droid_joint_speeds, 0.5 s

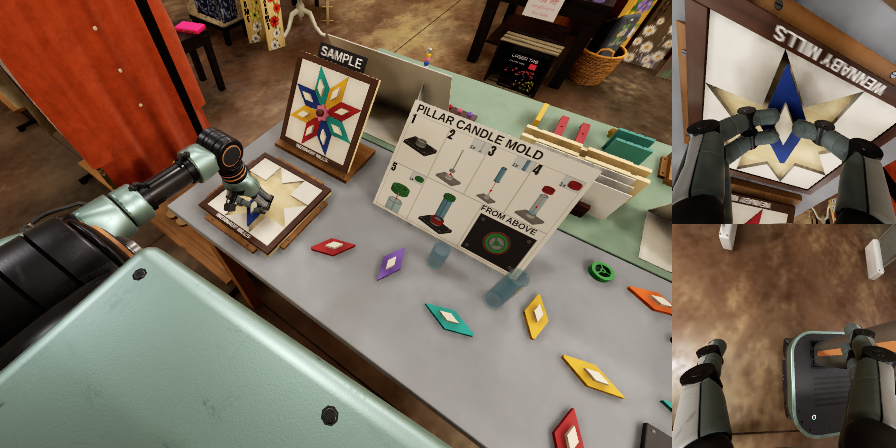R joints -41 15 72 25 -70 -107, -109 -312 631, -60 16 -78, -2 98 22, 126, tips 0 -75 146, 12 74 147, -12 74 147. L joints -6 54 95 53 -79 -68, 431 501 898, 14 0 -99, -30 95 -4, 12, tips 0 17 130, 12 -12 131, -12 -12 131. Torso joints 802. Base. Head 32 55. Camera 113 40 1553, 49 30 -82, 53 -85 0

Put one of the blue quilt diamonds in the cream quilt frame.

[0.00, 0.00, 0.00, 0.00, 0.00, 0.00, 0.00, 0.000, 0.000, 0.000, 0.000, 0.000, 0.000, 0.000, 0.000, 0.000, 0.01, -0.03, -0.02, -0.02, 0.00, -0.02, 1.00, 0.000, 0.000, 0.000, 0.000, 0.000, 0.000, 0.000, 0.000, 0.000, 0.000, 0.000, 0.000, 0.000, 0.00, 0.00]
